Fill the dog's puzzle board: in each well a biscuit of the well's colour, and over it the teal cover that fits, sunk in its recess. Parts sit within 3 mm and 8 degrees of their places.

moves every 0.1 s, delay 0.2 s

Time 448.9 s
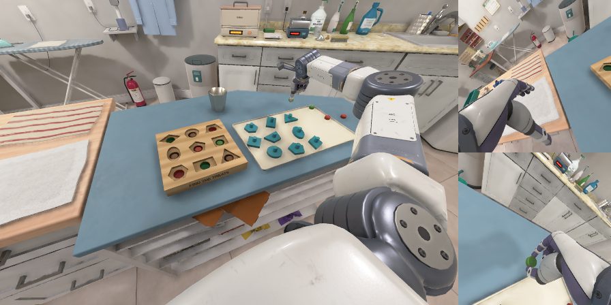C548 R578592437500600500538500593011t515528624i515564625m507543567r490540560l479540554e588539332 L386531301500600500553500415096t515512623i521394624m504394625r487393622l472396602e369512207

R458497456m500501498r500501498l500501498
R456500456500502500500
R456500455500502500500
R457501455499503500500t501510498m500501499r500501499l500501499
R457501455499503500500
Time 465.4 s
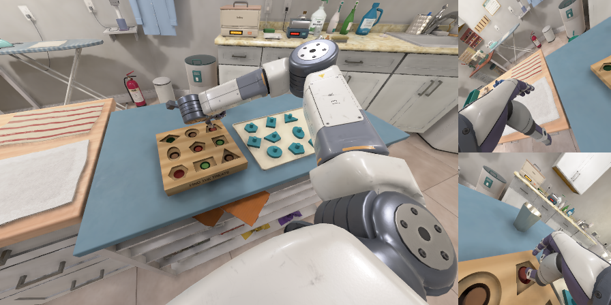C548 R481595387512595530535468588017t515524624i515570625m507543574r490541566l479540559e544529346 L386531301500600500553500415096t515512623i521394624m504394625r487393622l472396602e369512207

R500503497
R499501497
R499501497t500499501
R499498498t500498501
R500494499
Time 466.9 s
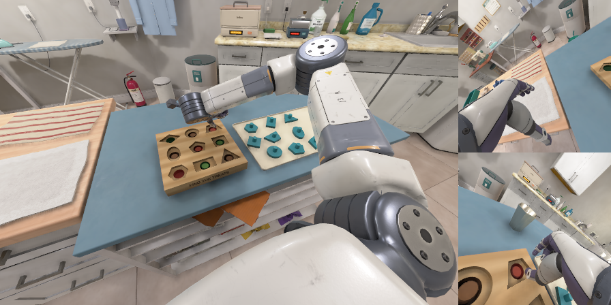C548 R483591384512595530535468588018t515523625i515570625m507543574r490541566l478539560e547527345 L386531301500600500553500415096t515512623i521394624m504394625r487393622l472396602e369512207

R520484504498500501500
R540489508496500502500
R555494511494501503500
R559497511494501503500
R559499511494501502500
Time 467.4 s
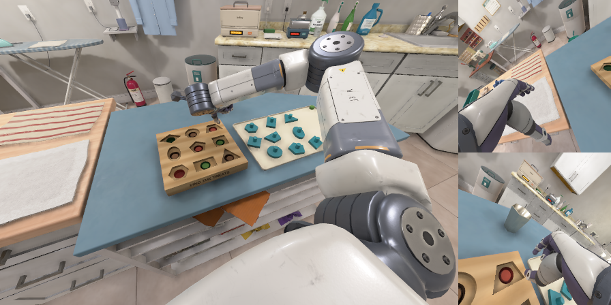C548 R491586385511595528535470589022t515521625i515573625m507544575r490541566l478539560e557525343 L386531301500600500553500415096t515512623i521394624m504394625r487393622l472396602e369512207

R558500510494500502500e557512477
R557500510494500502500e554514474
R558500510494501503500
R559500511494501503500
R560500512494501502500
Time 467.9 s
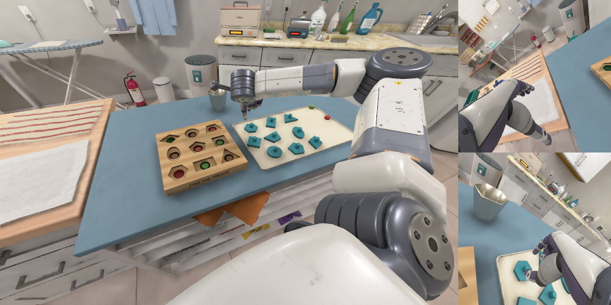C548 R519585389507598518537481591023t515521625i515573625m507544575r490541566l478539560e585531333 L386531301500600500553500415096t515512623i521394624m504394625r487393622l472396602e369512207

R558500511494501502500
R558500511494501502500
R557499510494501502500
R559499511494501502500
R558500511495500502500
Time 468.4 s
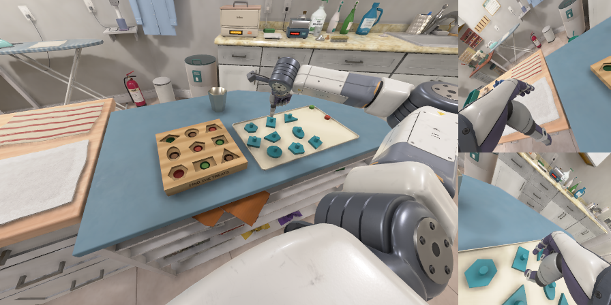C548 R547585394503600507539492592023t515521625i515573625m507544575r490541566l478539560e604542319 L386531301500600500553500415096t515512623i521394624m504394625r487393622l472396602e369512207

R558501511495500503500
R558500511494501502500
R558500511494501502500
R558501511494501502500
R558501511494501502500
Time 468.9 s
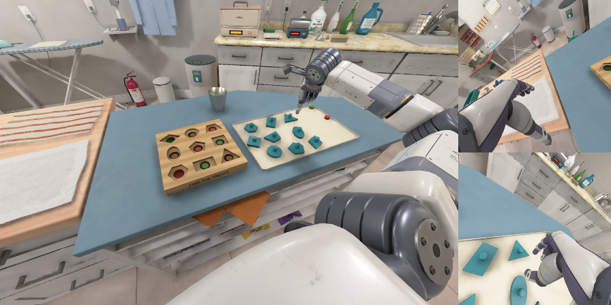C548 R576585399498600497540503592023t515521625i515573625m507544575r490541566l478539560e612551309 L386531301500600500553500415096t515512623i521394624m504394625r487393622l472396602e368512207

R558503511494501502500
R557507510495500502500
R553515509495500502500
R548521509495501502500
R532523507
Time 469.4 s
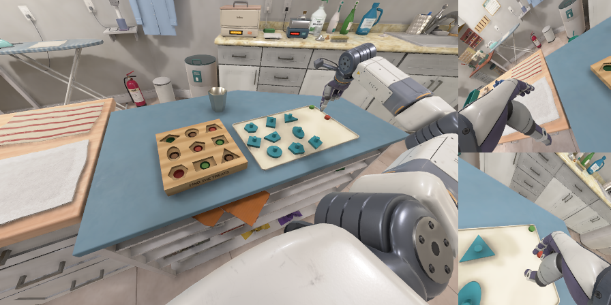C548 R604586403494599487541515590023t515521625i515573625m507544575r490541566l478539560e613551308 L386531301500600500553500415096t515512623i521394624m504394625r487393622l472396602e369512207

R516521503
R505513501
hold
hold
hold
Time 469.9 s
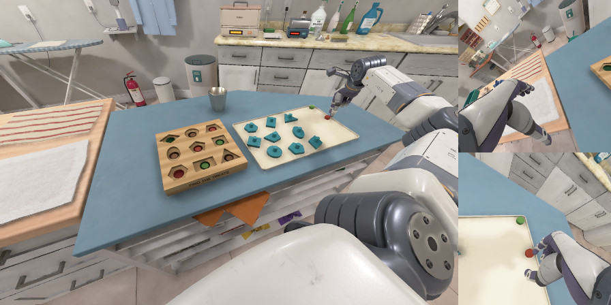C548 R618596406491598482541520589023t515521625i515573625m507544575r490541566l478539560e611550310 L386531301500600500553500415096t515512623i521394624m504394625r487393622l472396602e369512207

hold
R499506500
R499511499
R500513499
R500509500
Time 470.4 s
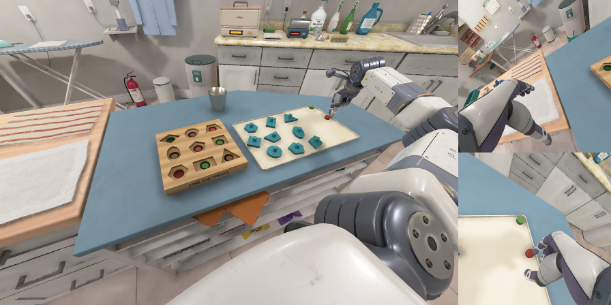C548 R618597406492598482541519589023t515521625i515573625m507544575r490541566l478539560e611550310 L386531301500600500553500415096t515512623i521394624m504394625r487393622l472396602e369512207

R497505499
R493502498
R492502496
R493501497
R496497498499500500500
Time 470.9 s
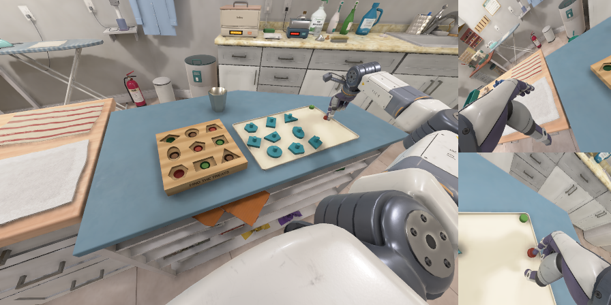C548 R616600405492598483541519589022t515521625i515572625m507544575r490541566l478539560e612551309 L386531301500600500553500415096t515512623i521394624m504394625r487393622l472396602e369512208

R498493499
R499492500
hold
hold
hold
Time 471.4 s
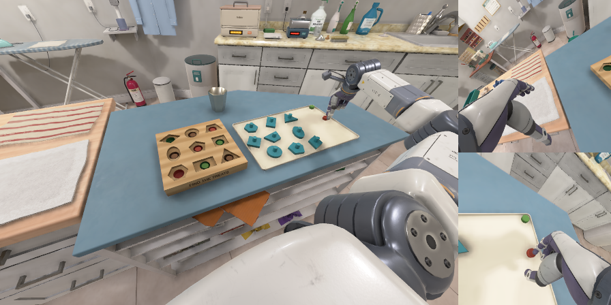C548 R615598404492598482541520589023t515521625i515573625m507544575r490541566l478539560e612551308 L386531301500600500553500415096t515512623i521394624m504394625r487393622l472396602e369512207

hold
R501494502502499499500
R502488504504499498500
R503489508509497496500
R505496512513496495500
R505505511512496495500
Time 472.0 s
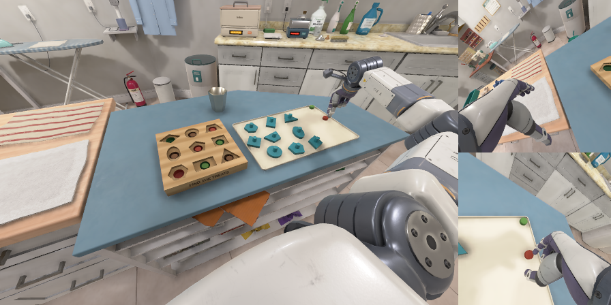C548 R615595405494599485540516590023t515521625i515573625m507544575r490541566l478539560e613551308 L386531301500600500553500415096t515512623i521394624m504394625r487393622l472396602e369512207

R504511507508498497500
R501510503504499499500
hold
hold
hold
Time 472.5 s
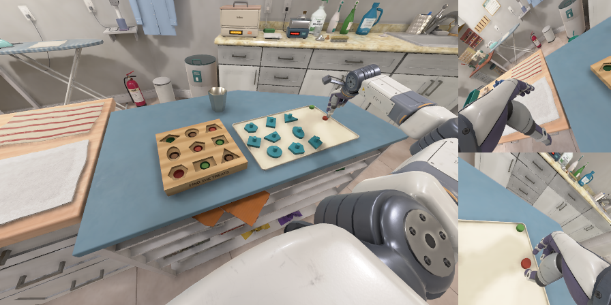C548 R617598410500600500537500593023t515521625i515573625m507544575r490541566l478539560e614553304 L386531301500600500553500415096t515512623i521394624m504394625r487393622l472396602e369511207

R500506500
R501512500t500507500i500495500
R501517499500500499500
R501515499i500495500
R500510499t500505500i500495500
Rt500505500i500495500
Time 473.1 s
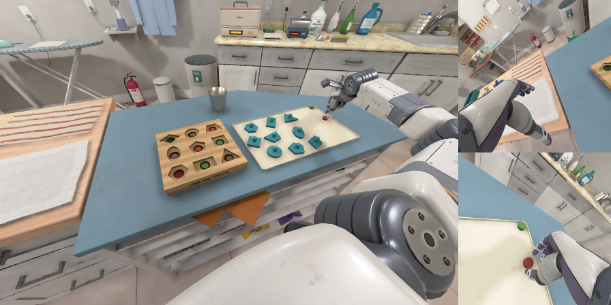C548 R617601410500600500537500593016t515525625i515569625m507544575r490541566l478539560e615553304 L386531301500600500553500415096t515512623i521394624m504394625r487393622l472396602e369511207

Rt500505500i500495500
Rt500503499i500496499m500500499r500500499
Rt501507497i502492497m500500497r500500497l501501498
Rt501510497i502490497
Rt501510497m500500497r500500497l501500497
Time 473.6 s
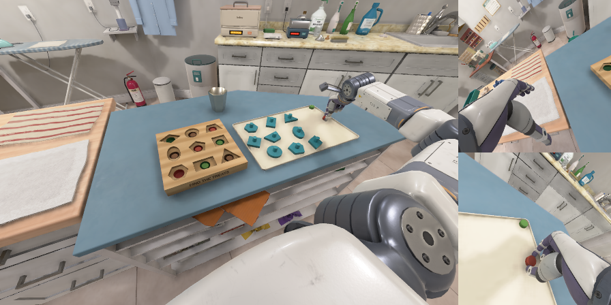C548 R617604409501600500537500593011t515529625i515566626m507544574r490541566l478539560e615553304 L386531301500600500553500415096t515512623i521394624m504394625r487393622l472396602e369512207

R500495501t501511498i501490498m500500497r500500497l501500497
R500487501m500500497
R494475498m500500497r500500497l500500498
R484464492t501510497m500500497r499500497l500500498
R471463484500499500500e503507493
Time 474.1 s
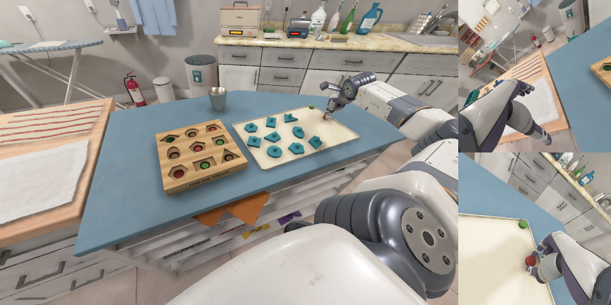C548 R617602410501600500537500593010t515529625i515565626m507544570r490541562l480539556e615553304 L386531301500600500553500415096t515512623i521394624m504394625r487393622l472396602e369511207

R460471477500498500500m500500497r500501497l500501498
R452483473500497500500
R449491472500497500500m500500497r500501498l500501498
R448496472
R446499471500498501500e502504495
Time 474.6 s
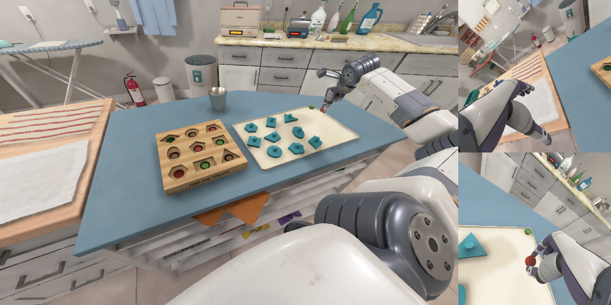C548 R602587402501600501534499594010t515530624i515565626m507544565r490541558l479540553e617556300 L386531301500600500553500415096t515512623i521394624m504394625r487393622l472396602e369512207

R446501471500497500500m500501499r500501499l500501499e501503498
R446501471500497500500e499502502
R447501471499497500500
R447500472
R448501472499497501500
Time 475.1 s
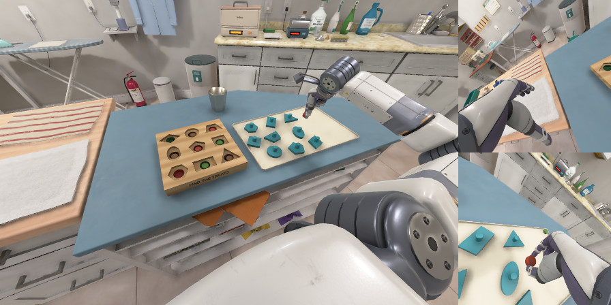C548 R577586388501600502531498595010t515530624i515565626m507545563r490542556l478542551e617557298 L386531301500600500553500415096t515512623i521394624m504394625r487393622l472396602e369511207

R446501471500497500500
R447501471500497500500
R447500471500498500500
R448500472500498501500
R448500472500497500500
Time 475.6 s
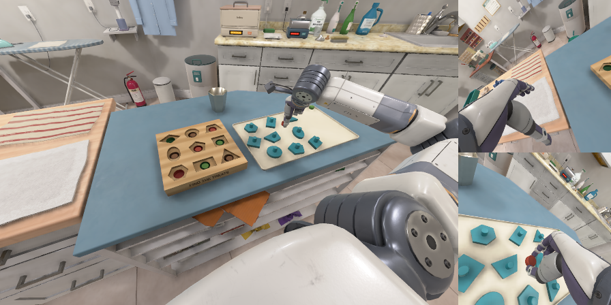C548 R550587374501600502527497596010t515530624i515565626m507545563r490542556l478542551e614552306 L386531301500600500553500415096t515512623i521394624m504394625r487393622l472396602e368512207

R447500471500497500500
R447500471500497500500e464475537
R447500472e459471537
R447500472500498500500
R447500472500497500500
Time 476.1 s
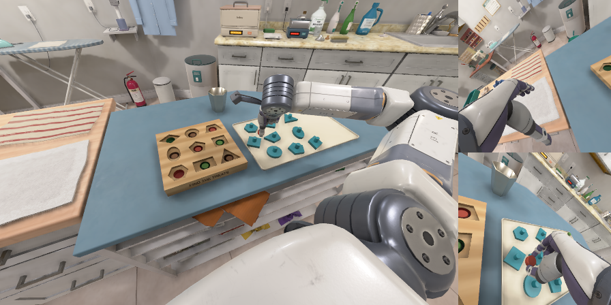C548 R524587360501600503523497597010t515530624i515565626m507545563r490542556l478542551e601543322 L386531301500600500553500415096t515512623i521394624m504394625r487393622l472396602e369512207

R447500471
R448500472500497500500
R447500471e433481523
R447500471500497500500e430474514
R447500471500497501500e430469505
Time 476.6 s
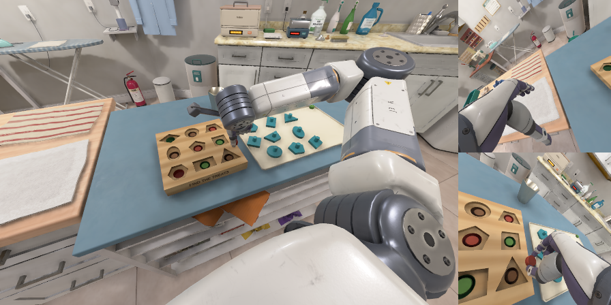C548 R499586346501600504519496598010t515530624i515565626m507545563r490542556l478542551e573530339 L386531301500600500553500415096t515512623i521394624m504394625r487393622l472396602e369511207

R448500471500497501500e431466496
R448501471500498500500e431475493
R449504472500498500500e433488492
R450509473500497500500e437500492
R458513478
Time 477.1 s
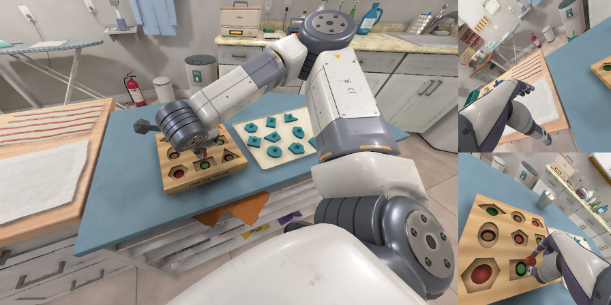C548 R473587332501600505515495599010t515530624i515565626m507545563r490542556l478542551e539516341 L386531301500600500553500415096t515512623i521394624m504394625r487393622l472396602e369511207

R473515485
R486513492
hold
hold
hold
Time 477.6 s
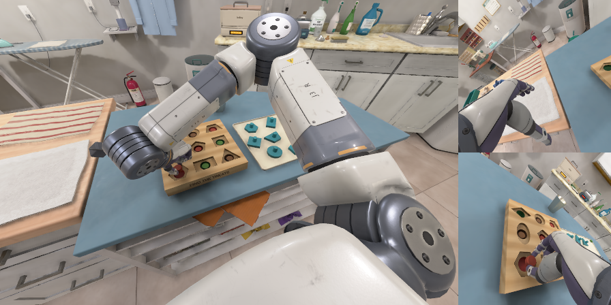C548 R455593323501600505512495599010t515530624i515565626m507545563r490542556l478542551e516519339 L386531301500600500553500415096t515512623i521394624m504394625r487393622l472396602e369512207

R500500500500499500500
hold
hold
R500506500
R500511500t501507499i501492498
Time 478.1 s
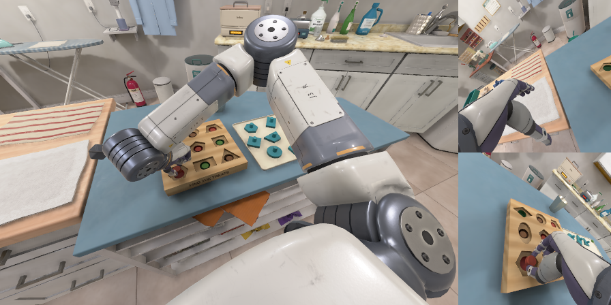C548 R455593323501600505511495599010t515530624i515565626m507545563r490542556l478542551e516519339 L386531301500600500553500415096t515512623i521394624m504394625r487393622l472396602e369512207

R500512500t500502499i500497499
R500508500t500499500i500501500
Rt500497500i500504500
Rt500496500i500505500
R500497500t500494500i500505500m500499505r500500503l501498502
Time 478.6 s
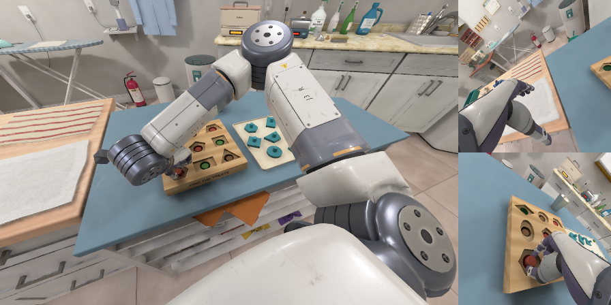C548 R455597323501600505511495599012t515528624i515566626m507545563r490542556l478542551e515521339 L386531301500600500553500415096t515512623i521394624m504394625r487393622l472396602e369512207

R500494500i500503500m500498507r500499504l501498505
R500494500i500501500m499498508r500498507l500499504
Rt500499500m499500506l500499503
Rm499501504r499500504l500500502
Rm500500502r500500502
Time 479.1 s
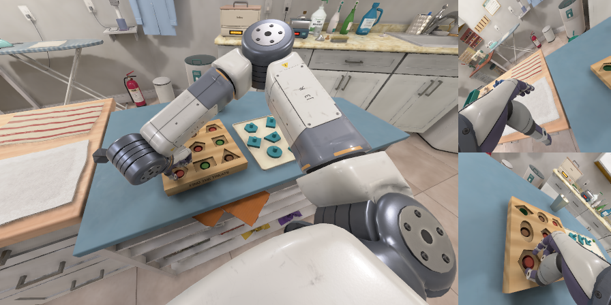C548 R455596323501600505511495599020t515522624i515572626m507543569r490541560l479540555e515520339 L386531301500600500553500415096t515512623i521394624m504394625r487393622l472396602e369512207

Rm500500502r500500502l500500502
R500499501504500500500r500500502e495493495
R500496503511500499500m500501501l500500502e485481486
R501496507518500498500r500500501e477478481
R502499511521500498500e475487483
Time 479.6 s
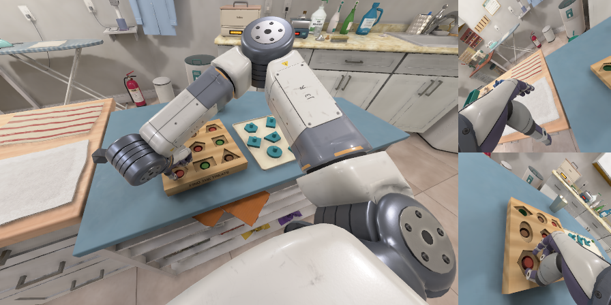C548 R455595323501600508511492599020t515522624i515572626m506543574r490540565l478539558e515519338 L386531301500600500553500415096t515512623i521394624m504394625r487393622l472396602e368511207

R502503511517500498500e480496489
R502504509
R501504505
R501505502
R500504499
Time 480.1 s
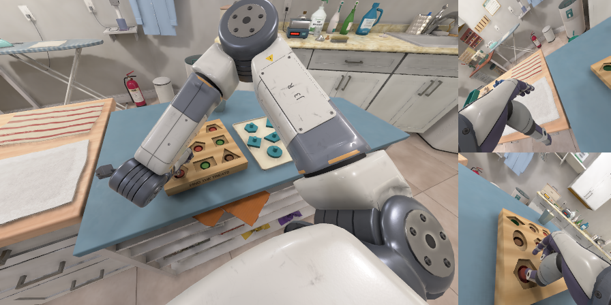C548 R456595328504595532511468594020t515522624i515572626m506544574r490540566l478540559e506514332 L386531301500600500553500415096t515512623i521394624m504394625r487393622l472396602e369512207

R498503498
R497502498
hold
R499499499
R500495499t500498501
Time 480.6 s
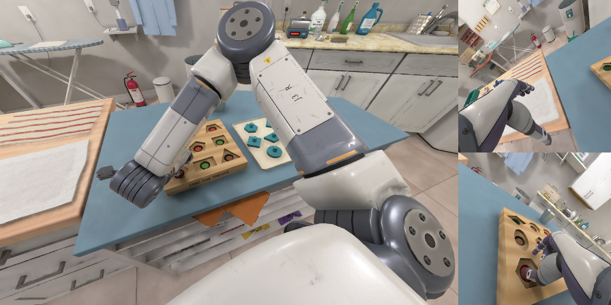C548 R455596328504595532511468594019t515524624i515572626m506544574r490540566l478540559e505515332 L386531301500600500553500415096t515512623i521394624m504394625r487393622l472396602e369512207

R503490498501500500500
R510485495
R511487493
R508492496
hold
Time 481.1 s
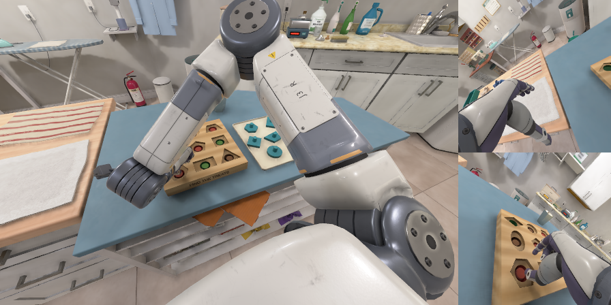C548 R457592327504595532511467594021t515522625i515572626m506544574r490540566l478540559e506512331 L386531301500600500553500415096t515512623i521394624m504394625r487393622l472396602e369512207

hold
R499501500
hold
hold
hold
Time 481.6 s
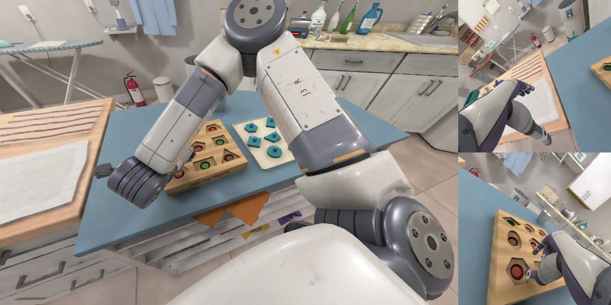C548 R458591326504595532511467594020t515522625i515572626m506544574r490540566l478540559e507511331 L386531301500600500553500415096t515512623i521394624m504394625r487393622l472396602e369512207

R499500499
hold
hold
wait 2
R501491501
R504483503499500500500t500499500i500501500
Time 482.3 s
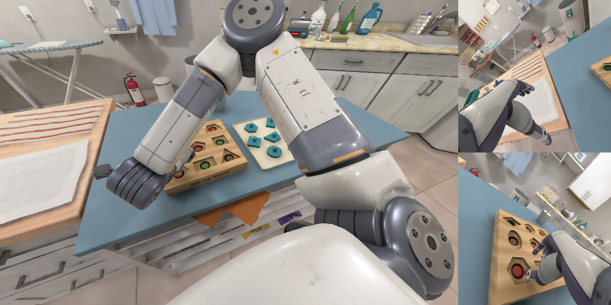C548 R458591326504595532511467594020t515522625i515572626m506544574r490540566l478540559e507511331 L386531301500600500553500415096t515512623i521394624m504394625r487393622l472396602e369512207

R519483514498502501500e531480501
R536490526496503501500e548478504
R548495535496504502500e564485510
R551497536495504502500e570497513
R551500537495504501500e576510514
